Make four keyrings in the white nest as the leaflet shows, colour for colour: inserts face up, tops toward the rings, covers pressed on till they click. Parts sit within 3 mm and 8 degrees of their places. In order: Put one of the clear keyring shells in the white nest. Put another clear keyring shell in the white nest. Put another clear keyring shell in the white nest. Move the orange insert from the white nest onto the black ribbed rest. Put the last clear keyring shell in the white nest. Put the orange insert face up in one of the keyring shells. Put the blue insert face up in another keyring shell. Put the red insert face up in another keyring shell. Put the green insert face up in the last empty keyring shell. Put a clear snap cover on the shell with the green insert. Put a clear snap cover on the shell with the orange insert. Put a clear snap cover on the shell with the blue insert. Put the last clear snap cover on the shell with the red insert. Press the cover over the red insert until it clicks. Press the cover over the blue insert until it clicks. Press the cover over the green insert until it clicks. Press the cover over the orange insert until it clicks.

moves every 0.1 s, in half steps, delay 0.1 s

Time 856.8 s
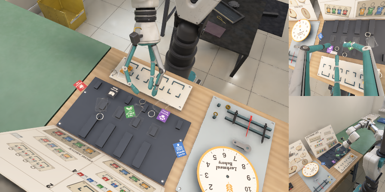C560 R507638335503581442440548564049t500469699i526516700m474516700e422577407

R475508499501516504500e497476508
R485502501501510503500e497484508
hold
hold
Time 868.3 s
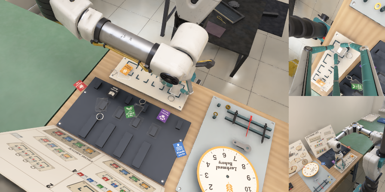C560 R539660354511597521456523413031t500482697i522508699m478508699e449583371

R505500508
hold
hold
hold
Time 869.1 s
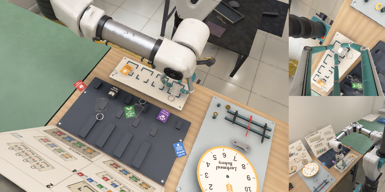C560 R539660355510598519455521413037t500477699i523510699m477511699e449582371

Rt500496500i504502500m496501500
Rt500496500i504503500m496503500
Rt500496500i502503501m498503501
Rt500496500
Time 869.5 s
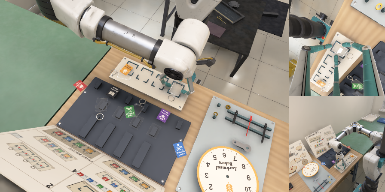C560 R539660355510598519455521413047t500472699i527513699m472514699e449583371

Ri500502500m500502500
hold
Ri500501500m500501500
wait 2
R502490501497504501500e494486504
R498482499495510502500
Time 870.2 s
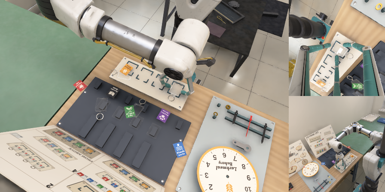C560 R539660355510598519455521413050t500469699i527515700m473516699e449582371

R492472497490520503500
R487470495486532503500
R479472493480548503500
R476474489476560502500
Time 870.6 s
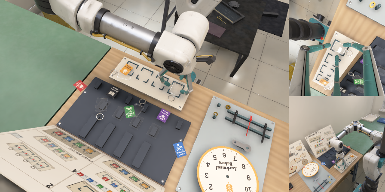C560 R538657354510599512444516418050t500469699i527515700m473515699e446577374

R471478487473570499500
R469480487474578495500
R465482485476582491500
R465484485477584487500
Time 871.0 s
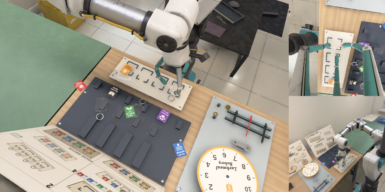C560 R533653350512599493416506445050t500469699i527515700m473516699e439573382

R466488483478584484500e454492556
R466490483481584481500e457498555
R464492481485582477500
R464494481488582474500
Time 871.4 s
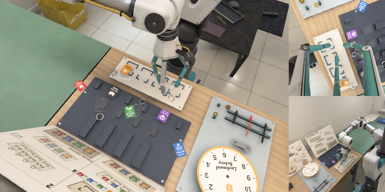C560 R527651346513596474401511489050t500469699i527515700m473516699e432572390

R464496481491582471500
R464496481494582470500
R463496478496582469500
R463498478499580468500e472526547
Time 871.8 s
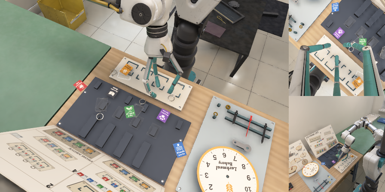C560 R520650342514592463410527534050t500469699i527515700m473516699e426576398

R462498476502580465500e474526548
R464498476505580463500e477526545
R464500476508580465500e479528539
R464500476511580464500e485528535
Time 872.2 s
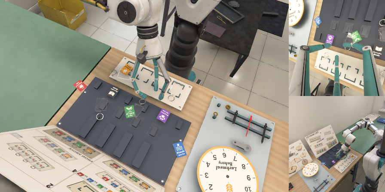C560 R514650338514590458442542570050t500469699i527515700m473516699e423580405

R465500474513578464500e487526531
R463502474517578466500e489524526
R463502474519578466500e493520519
R463504474522578470500
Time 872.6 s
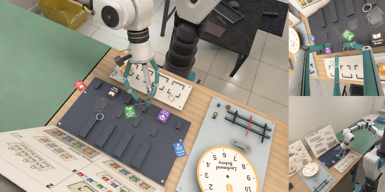C560 R507651334514590459487543590050t500469699i527515700m473516699e421584408

R466504475523576472500
R470504477522570474500
R476506479521560478500
R479508482519550483500
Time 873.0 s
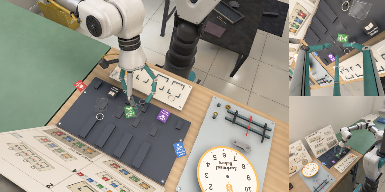C560 R501652330513593465532529590050t500469699i527515700m473516699e421587408

R485508488515538488500
R489506490511528493500
R496504494508516496500
R499504497505508498500
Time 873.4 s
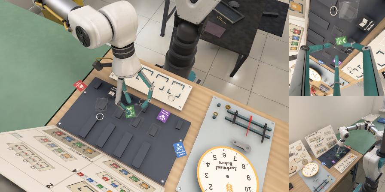C560 R498653328513595471553518583050t500469699i527515700m473516699e422588407

hold
R502500501500502500500
hold
hold
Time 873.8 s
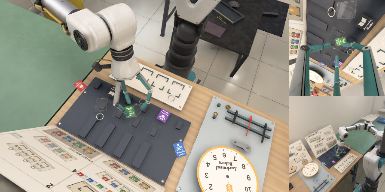C560 R498654328513595472555517582050t500469699i527515700m473516699e422588406

hold
R503506499499496502500i499500500m501500500
R503514497499492502500
R504524495499492502500
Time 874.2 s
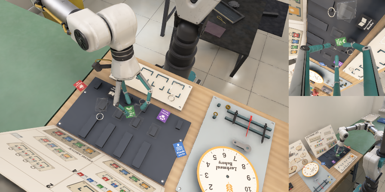C560 R498655327512595472554517582049t500469699i527515700m473516699e422589406

R506528496
R505524498
R504518499
R502510501
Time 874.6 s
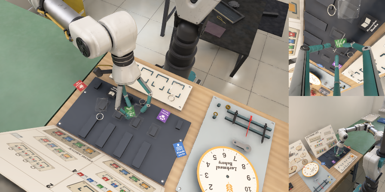C560 R498659327513595472552518583049t500469699i526515700m473516699e423591406

R502506501
hold
hold
hold
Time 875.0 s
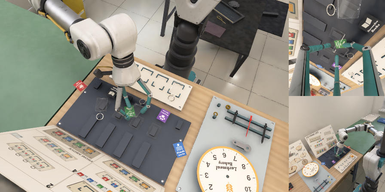C560 R498660327513595472552518583049t500469699i526515700m473516699e423591406

Rt500502500i498499500m502499500
Rt500505500i496497500m504497500
Ri496497500m504497500
Rt500505500i496497500m504498500
Rt500501500i498499500
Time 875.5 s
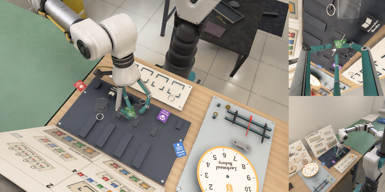C560 R498660327513595472552518583039t500474699i523512700m477513700e423591406

Rt500505499i492496498m507496498
Rt500505498i491496497m509495497
hold
Rm508498498
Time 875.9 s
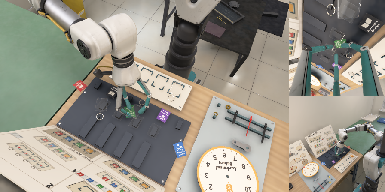C560 R498660327513595472552518583033t500480698i522510699m478509699e423591406

hold
Ri492498498
hold
hold
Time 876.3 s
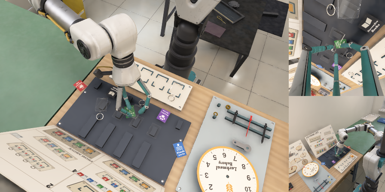C560 R498660327513595472552518583032t500480697i522509699m478509699e423591406

hold
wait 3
R502494501
R502490501
R501482503e496486505
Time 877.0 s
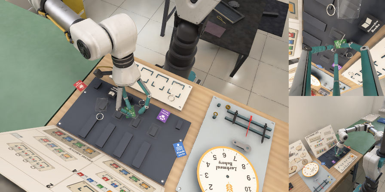C560 R498660327513595472552518583032t500480697i522509699m478509699e423591406

R503474503
R502466505
R502460505
R501462504
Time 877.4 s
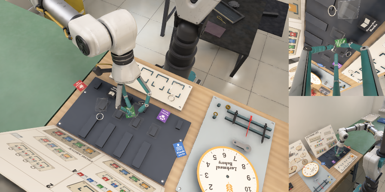C560 R498656327513595472552518583032t500480697i522509699m478509699e422588406

R501466503
hold
R502486501
hold
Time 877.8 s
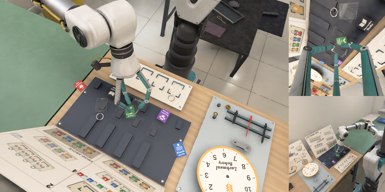C560 R498651328513595472552518583032t500480697i522509699m478509699e422586406

hold
hold
R506496502499494504500
R507494505496486505500
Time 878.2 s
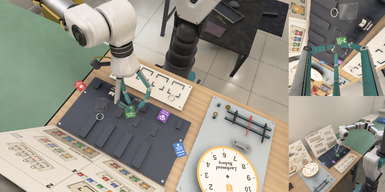C560 R498651328513595472552518584032t500480697i522509699m478509699e422586406

R510494508495474509500
R511494510491462512500
R514494514489448517500
R517494517488438521500
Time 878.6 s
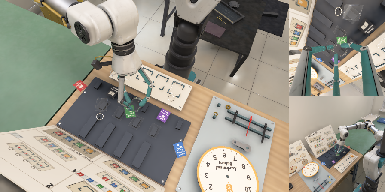C560 R499650329512595470534524591032t500480697i522509699m478509699e422585407

R519494519487428525500
R520496520488420528500e496486505
R522496521490416528500e497482501
R522496521492414529500
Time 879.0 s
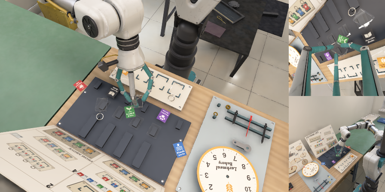C560 R502650332512594469488533594032t500480697i522509699m478509699e422583406

R524496521492414529500
R522496521494412530500
R522498521496412528500
R522498521499412527500
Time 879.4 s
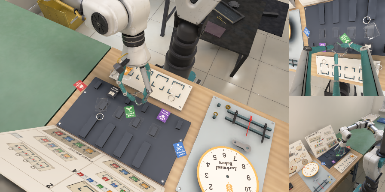C560 R505649335511595471440530574032t500480697i522509699m478509699e423581404

R522498521501412526500
R523496519502412524500e511484483
R523496519505412523500e509484482
R523498519506412519500e511486481
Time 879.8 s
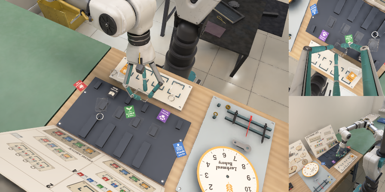C560 R508649339511597477408518535032t500480697i522509699m478509699e425578401

R524498521508410518500
R523498519511410517500
R525498520512410513500
R525500520514410509500
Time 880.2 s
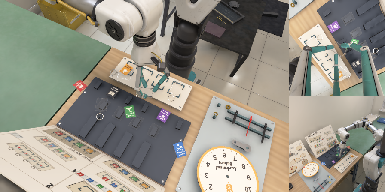C560 R512649343510599488401508485032t500480697i522509699m478509699e428577395

R525500520515410505500
R522502521518410504500
R525502520519414500500
R522502521518420498500
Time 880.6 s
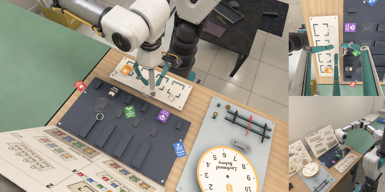C560 R515650347510599503421510440032t500480697i522509699m478509699e432579390

R521502518517432495500
R519502518515444495500e519510477
R517504517512456496500
R517506519510468497500
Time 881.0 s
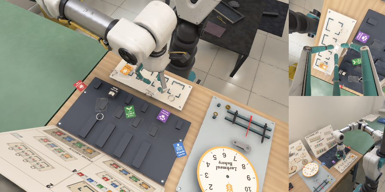C560 R518651351510598515447518417032t500480697i522509699m478509699e435581385

R516514525505480498500
R518522532
R521526535
R521526535
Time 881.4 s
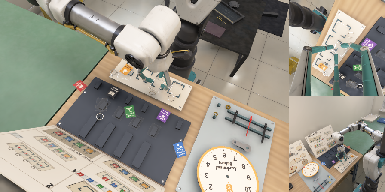C560 R521654356509598518455521413032t500480697i522509699m478509699e436583384

R519522535
R518518532
R516512527
R514508520
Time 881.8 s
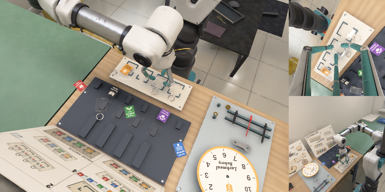C560 R523657361509598518455520413032t500480697i522509699m478509699e436585384

R510504514
hold
hold
hold
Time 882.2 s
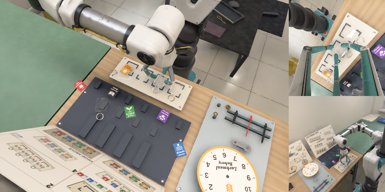C560 R524658363509598518455520413032t500480697i522509699m478509699e436586384

hold
hold
R504502501503500499500
R503504503505500498500
R503506503508500496500
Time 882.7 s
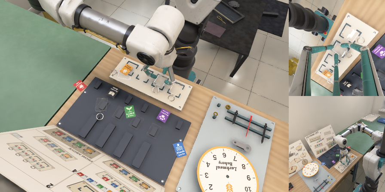C560 R525658363510598519455522414032t500480697i522509699m478509699e436586384

R501506503508500496500
R504504501508500495500
R504504499510502495500
R504504501
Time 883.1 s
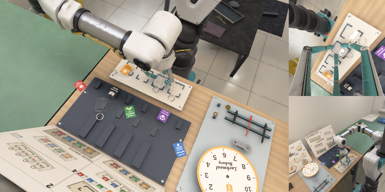C560 R525659363513596524455527415032t500480697i522509699m478509699e436589385

hold
R502500501
R501500496
R498498493497500501500
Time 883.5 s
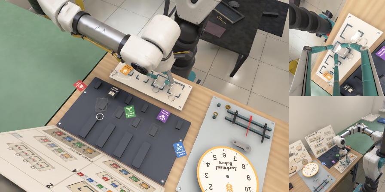C560 R525660363514596526455529416032t500480697i522509699m478509699e436589385

R496498492
R498500493492500504500
R501500496492500505500
R504502501489500507500
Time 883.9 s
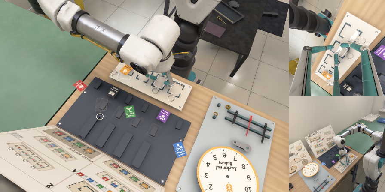C560 R524660362512597523455526415032t500480697i522508699m478509699e436589385

R504502506490500505500
R505502508492500504500
hold
R506500506
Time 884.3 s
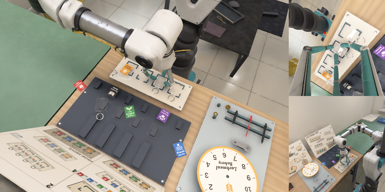C560 R524660363510598518454521414032t500480697i522509699m478509699e436588384

hold
hold
hold
Rt500494501i503502500m497502500
hold
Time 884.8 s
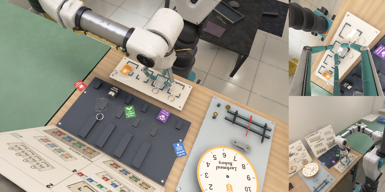C560 R524660363510598518454521414033t500480697i522510699m478510699e436587384

Rt500494502
R502500501t500494501i504502500m496501500
Rt500495501i504502500m496502500
Ri503502500m497502500
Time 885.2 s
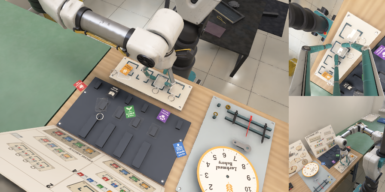C560 R525661363510598518454521414045t500471699i526512699m474512699e436588384

Ri501502500m499502500
Rt500499500i500502501m501502501
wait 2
R500488500i500501500
R497478501499504502500
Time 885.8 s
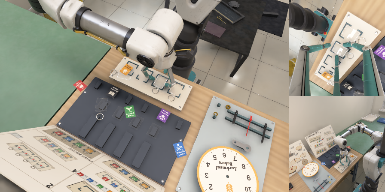C560 R525660363510598518454521414050t500469700i528515700m473515700e436588384

R487464502499518504500m500501500e483472517
R475456506500534506500e475466529
R457456506499552508500e461464550
R446462508501566509500e454470562
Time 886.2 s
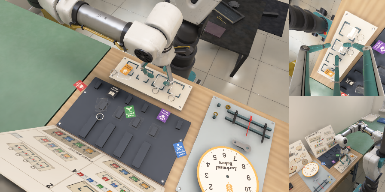C560 R522655363510598517444519420050t500469700i528516699m473516700e433582388

R435470510501578509500
R428478510503584510500
R424486511502588511500
R425492509505590510500
